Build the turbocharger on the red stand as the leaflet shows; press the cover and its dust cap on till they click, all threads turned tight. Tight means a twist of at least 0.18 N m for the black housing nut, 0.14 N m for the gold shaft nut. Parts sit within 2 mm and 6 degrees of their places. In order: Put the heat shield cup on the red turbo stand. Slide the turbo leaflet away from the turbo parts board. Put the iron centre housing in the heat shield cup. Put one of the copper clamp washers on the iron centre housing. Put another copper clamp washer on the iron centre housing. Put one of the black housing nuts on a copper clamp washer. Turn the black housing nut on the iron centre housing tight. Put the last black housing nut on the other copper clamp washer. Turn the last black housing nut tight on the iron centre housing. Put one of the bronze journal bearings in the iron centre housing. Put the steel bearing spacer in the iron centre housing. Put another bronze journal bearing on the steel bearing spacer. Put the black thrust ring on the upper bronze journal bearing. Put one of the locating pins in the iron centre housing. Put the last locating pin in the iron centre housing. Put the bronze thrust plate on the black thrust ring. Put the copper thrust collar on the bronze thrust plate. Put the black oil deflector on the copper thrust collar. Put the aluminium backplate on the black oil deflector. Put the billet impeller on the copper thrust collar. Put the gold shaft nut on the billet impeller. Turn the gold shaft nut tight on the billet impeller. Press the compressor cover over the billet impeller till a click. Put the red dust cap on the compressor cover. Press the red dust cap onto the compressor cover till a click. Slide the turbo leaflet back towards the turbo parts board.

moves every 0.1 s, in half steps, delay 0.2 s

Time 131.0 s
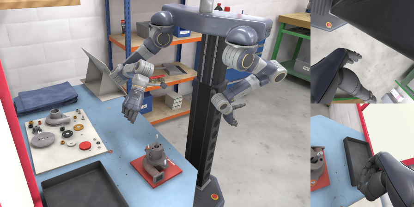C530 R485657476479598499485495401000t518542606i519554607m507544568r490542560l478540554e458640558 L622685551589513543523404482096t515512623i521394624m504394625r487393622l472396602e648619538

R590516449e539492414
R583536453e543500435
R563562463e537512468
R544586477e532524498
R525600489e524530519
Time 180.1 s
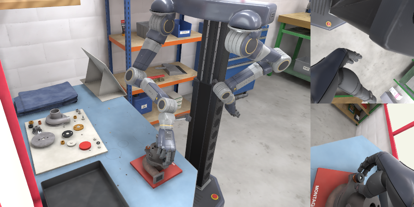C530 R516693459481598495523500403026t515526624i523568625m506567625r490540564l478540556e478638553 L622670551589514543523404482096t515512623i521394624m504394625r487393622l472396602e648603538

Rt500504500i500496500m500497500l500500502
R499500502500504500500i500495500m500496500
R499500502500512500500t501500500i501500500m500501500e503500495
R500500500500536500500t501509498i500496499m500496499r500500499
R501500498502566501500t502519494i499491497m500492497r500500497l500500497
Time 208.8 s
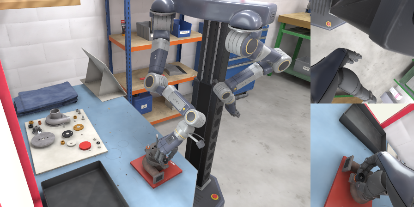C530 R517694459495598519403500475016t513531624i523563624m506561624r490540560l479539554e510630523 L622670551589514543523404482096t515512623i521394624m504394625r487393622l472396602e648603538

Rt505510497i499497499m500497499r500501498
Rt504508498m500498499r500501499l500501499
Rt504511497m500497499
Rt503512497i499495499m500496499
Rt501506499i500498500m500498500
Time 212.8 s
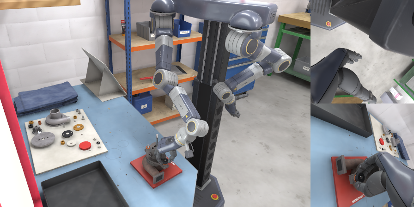C530 R517694459502598520400500509018t514530624i524563625m506562625r490541557l478541552e515624518 L622670551589514543523404482096t515512623i521394624m504394625r487393622l472396602e648603538

Rt502506499i499498499m500500499r500502500
Rt501503499i500499499m500500499r500501500
R497500501500496500500t500501500i501500500m500499500r500499500
R497500501500476500500t500499500i500501500m500501500
R500500500498448499500t500498500i500503500m500503500
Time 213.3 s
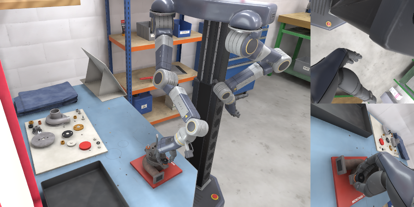C530 R516694459501598520400500508020t514528624i524564625m506563625r490543556l478542551e515624518 L622670550589514543523404482096t515512623i521394624m504394625r487393622l472396602e648603538

R501500503498422499500t501498500i500504500e443550557
R501500505500402500500i500503500
R505500507500392500500t500499499m500501500
R506500506500390500500
R504498505500392500500m500502500r500499502l500499501e447536594
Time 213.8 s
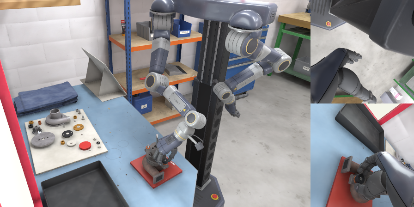C530 R516694459489598517417500444026t515525625i524567625m506565625r490542556l478542551e500637535 L622670550589514543523404482096t515512623i521394624m504394625r487393622l472396602e648603538

R504498505500394500500t500501500r500498503l500498503
R502498504498400499500t500501501r500499505l501498505
R499498502498412499500m500501501l501499503e473508558
R497498501498436499500r500500503l501498503
R497500501500468500500r500500502l501499503
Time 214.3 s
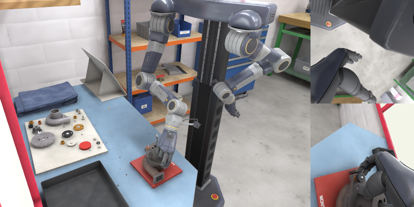C530 R517694460480598500501500400027t515525624i524567625m506567625r490540560l478540555e490644557 L622670551589514543523404482096t515512623i521394624m504394625r487393622l472396602e648603538

R499500502500492500500r500500502
Rr500500502
Rr500500502l500500501
Rt500502500m500499500r500500503l500500502
R499500502500504500500t501510498i500496499m500495498r500500501l500501500
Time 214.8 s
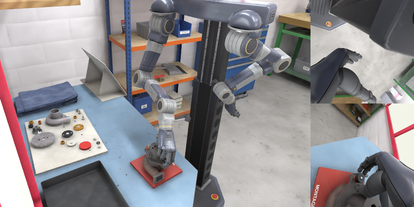C530 R517694459481598495523500403027t515526625i524567625m506568626r490540564l479539558e488643558 L622670551589514543523404482096t515512623i521394624m504394625r487393622l472396602e648603538

R500500500500520500500t500503500i500498500m500497500r500500501l500500501
R500502500500550500500t501508498i500497499m500496498
R500502500502576501500t502520493i499491498m500492497r500501498l500500498
R499500497502592501500t504532486i498485495m500486493r500500497l501500497
R498498496499604502500t504528488m500487494e528474408
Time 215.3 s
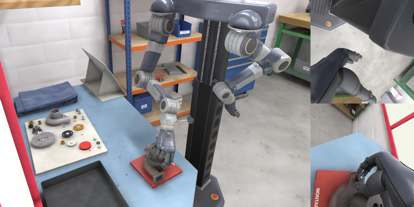C530 R516694460481598501496500400019t514531624i524565625m506564624r491540566l479539560e492644554 L622670551589514543523404482096t515512623i521394624m504394625r487393622l472396602e648603538

R496498495499610502500t505527489m499488495r500500497l501501497
R496498495499610502500t505524491i498487496m499489496r500500497
R493498496500612500500t505522492i498489497m499491497l500500498
R492498498500608500500t504520493i498492498m500493498r499500497l500500498
R494498499502594501500t504516495i498494499m500496499l500500498
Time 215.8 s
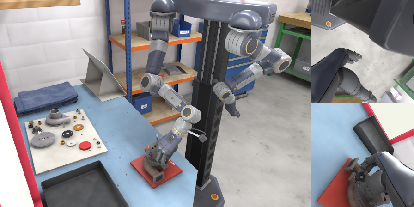C530 R517694459490598517414500448016t513532624i524563624m506562624r491540561l479540555e505634529 L622670551589514543523404482096t515512623i521394624m504394625r487393622l472396602e648603538

R493498500502570501500t504513496i499496499m500497499r500501497l500501498
R495498501500536500500t504510497i499497499m500498499r500501498l500501498
Rt504508498i500498499m500499499
Ri500497499m500498499r500501499l500501499
Rt503512497i499495499m500496499
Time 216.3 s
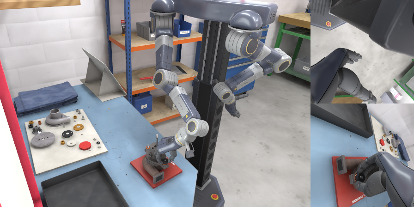C530 R517694459502598520400500509018t514531624i523564625m506563625r490541557l479540552e515624518 L622670550589514543523404482096t515512623i521394624m504394625r487393622l472396602e648603538

Rt502508498i499497499m500498499
R496498500500496500500t500502500i499500500m500499500
R496498500500482500500t500499500i500502500m500502500r500499500l500499500
R497498501500454500500t500498500i500503500m500503500
R501500503500426500500e446548552
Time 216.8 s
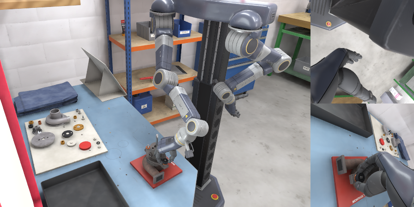C530 R516694459501598520400500506019t514529624i523564625m506563625r490542557l478541551e514626519 L622670550589514543523404482096t515512623i521394624m504394625r487393622l472396602e648603538

R501500505500404500500i501500500
R501500505500392500500i500499500
R503500506500390500500
R504500505500394500500
R502500504498406499500m500501500r500500502l501500502e462526582
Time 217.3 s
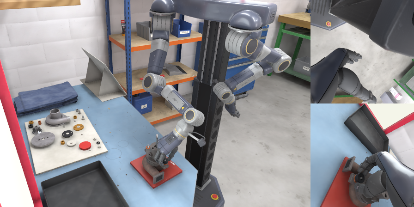C530 R516694459486598515428500431024t514527624i524566625m506565625r491540557l478540551e498639539 L622670551589514543523404482096t515512623i521394624m504394625r487393622l472396602e648603538

R501498503498430499500t500499500
R502498501498466499500
Rr500500502l500500502
R500500500500500500500i500501500m500501500r500499503
Rr500498503
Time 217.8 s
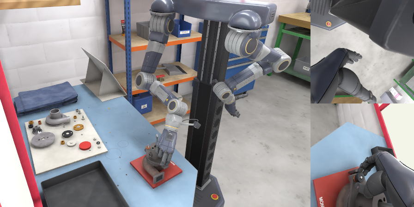C530 R517694459481598503482500402025t514527624i523566625m506566625r491540559l479540553e492643552 L622670551589514543523404482096t515512623i521394624m504394625r487393622l472396602e648603538

Rt501502500i500499500m500499500r499500506l500499505
R499500502500504500500t501508499i500497500m500497500r499501504
R499500502500518500500t501501500i501500500m500500501r500501503
R498500499500548500500t501505499i500499500m500499500
R497500498500576500500t502517495i499493498m500493497r500501498l501500499
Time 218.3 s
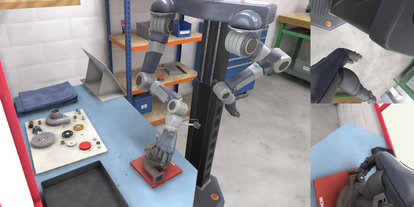C530 R517694459481598504479500402021t515529624i523565625m506565625r490540565l478539559e492643551 L622670551589514543523404482096t515512623i521394624m504394625r487393622l472396602e648603538

R498500496500598500500t504529489i498486496m500487495r500500497l501500497
R496498495502606501500t504531487i498485495m499487494
R495496497502596501500i498485495m499489495r500500497l501500497
R494496499500574500500t505528489i498487496m500490496r500500497
R496496500500538500500t505524491i498489496m500492497l500501498
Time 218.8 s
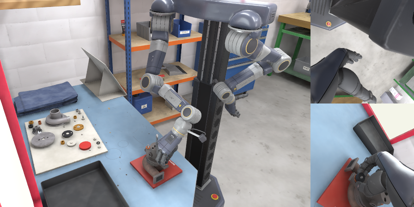C530 R517694459490598517415500447016t513531623i524563625m506562624r490540563l479539556e504635530 L622670551589514543523404482096t515512623i521394624m504394625r487393622l472396602e648603538

Rt506521493i498491497m500494498r500500497l500500498
Rt506517495i498493498m500495498l500500498
Rt506513496i498495499m500497499r500501497l500501498
Rt503508498i499497499m500498499r500500499l500501499
Rt500502500i500499500m500499500r500500501l500500501
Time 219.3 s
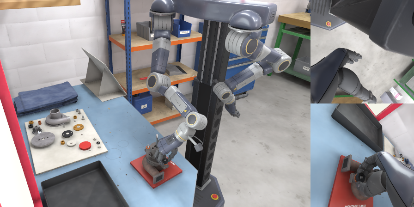C530 R517694459494598519405500469017t513531624i524563625m506562624r490540559l479540553e508632526 L622670551589514543523404482096t515512623i521394624m504394625r487393622l472396602e648603538

Rt499499500i501500500m500501500
Rt499498500i500502500m500502500
R497498501t500498500i500504500m500504500
Rt500499500
Rt500499499i500501500m500501500
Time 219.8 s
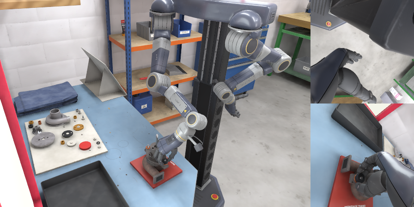C530 R516694459494598519405500469022t513527624i525565625m506564624r490540559l479540554e508632526 L622670550589514543523404482096t515512623i521394624m504394625r487393622l472396602e648603538

hold
hold
R501500503500496500500
R501500503500486500500
R499500502500466500500t501499500m500501500r500500502l500500502
R501500503500448500500t501499501i500501500m500502501r500500503l500499504e462524538
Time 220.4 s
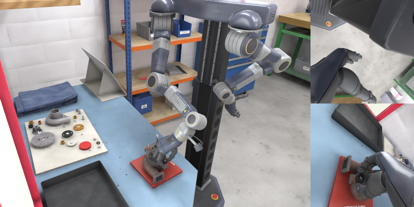C530 R516694459494598519406500467025t513526623i525567625m506566624r490540559l479540554e507633527 L622670550589514543523404482096t515512623i521394624m504394625r487393622l472396602e648603538

R501500505500434500500r500500503l501499502
R501500505498430499500m500501500l500500502
R502498504498436499500t501500500i499501500r500500502l500500502
R502498504499452502500m501501500l500500502
R501498503499476502500t501500500r500500502
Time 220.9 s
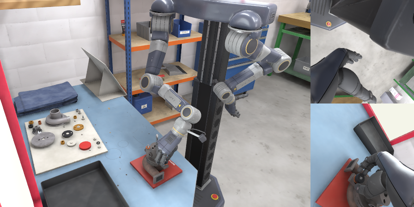C530 R516694459485598513437500422028t513525624i525568625m506568625r491540563l479539557e497640541 L622670550589514543523404482096t515512623i521394624m504394625r487393622l472396602e648603538

R500500500r500500502l501500501
hold
Rl500500501
Rt501505500i500496500m500495500
R501500503
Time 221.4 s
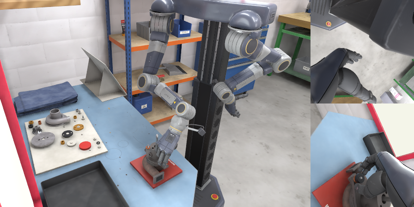C530 R516694459482598510451500413029t514525624i524568625m507568625r491540565l479539559e495641544 L622670550589514543523404482096t515512623i521394624m504394625r487393622l472396602e648603538

Rt500505500i500496500
Rt500499500i500496500m500495500
Ri500496500m500498500
Rt501508498i499497499m500497499l500500499
R499502502t502519494i499493497m499493496r500500498l501500497
Rt503528490i498489495m499489494r500500497
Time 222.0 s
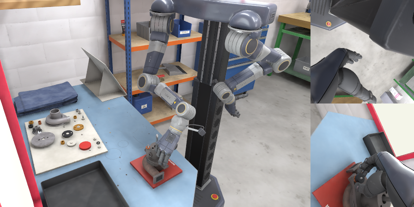C530 R516694459482598510450500413020t515527624i524563625m507563625r491540566l478539560e495641544 L622670550589514543523404482096t515512623i521394624m504394625r487393622l472396602e648604538

Ri498489496m499489495
Rt503525491i498488496r500500497l501500497
R500498500500502500500r500500497
R500498500500510500500
R498498499500522500500r499500497l500500498
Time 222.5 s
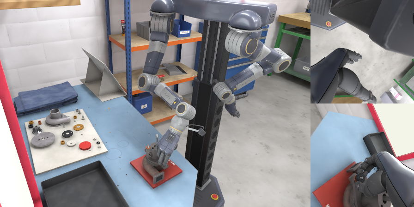C530 R517694459482598510450500413017t515530624i524563624m506562624r491540561l480539555e496641544 L622670551589514543523404482096t515512623i521394624m504394625r487393622l472396602e648604538

R498498499500530500500
R498500499500534500500
R498498499500536500500r500501498l500501498
R498498499500538500500
R498498499500532500500
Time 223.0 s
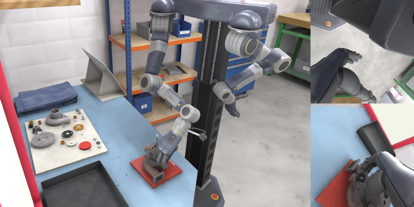C530 R517694459486598514428500430017t514530624i524562624m506561624r490540558l479539553e500638536 L622670551589514543523404482096t515512623i521394624m504394625r487393622l472396602e648604538

hold
Ri498489497r500501499l500501499
R499498502
hold
Rt503516496i499493498m500494498
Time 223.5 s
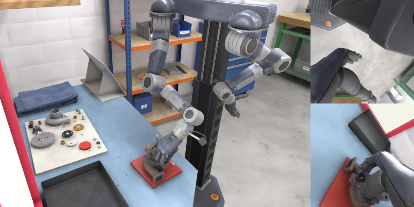C530 R517694459488598516419500441017t513530624i524562625m506561624r490541556l478541551e502637533 L622670551589514543523404482096t515512623i521394624m504394625r487393622l472396602e648604538

R499500502500496500500t500503500i500499500m500499500
R499498502500484500500t500499500i500501500m500501500
R501500503500458500500t500498500i500503500m500502500e472512532
R501500503500432500500t500498499i500503499m500503499
R500500504500414500500i500502500
R500498507498410499500
